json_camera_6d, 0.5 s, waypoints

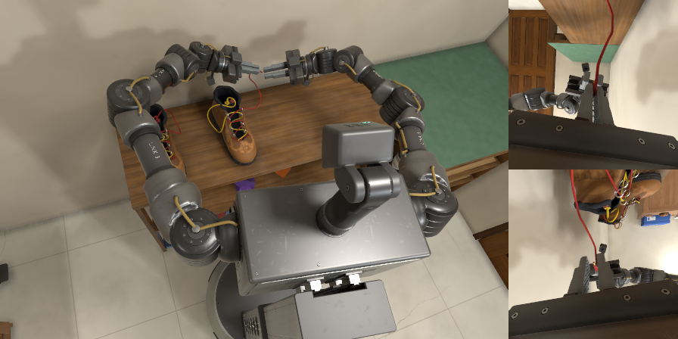R 46 -337 1170, -98 16 12, 12 96 -25, 14. L 4 -340 1142, 85 2 53, -15 -95 27, 4. Base. Camera 1196, 10 -42 -90
{"right": {"position": [0.046, -0.337, 1.170], "rotation": [0.150, 0.231, 0.961, 0.125, 0.960, -0.250], "gripper": 0.014}, "left": {"position": [0.004, -0.340, 1.142], "rotation": [-0.512, 0.303, 0.804, -0.146, -0.953, 0.266], "gripper": 0.004}, "base": [0.000, 0.000, 0.000]}

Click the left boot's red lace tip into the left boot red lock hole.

{"right": {"position": [0.052, -0.331, 1.174], "rotation": [0.251, 0.195, 0.948, 0.142, 0.961, -0.235], "gripper": 0.014}, "left": {"position": [-0.017, -0.323, 1.149], "rotation": [-0.624, 0.504, 0.598, -0.389, -0.863, 0.321], "gripper": 0.000}, "base": [0.000, 0.000, 0.000]}
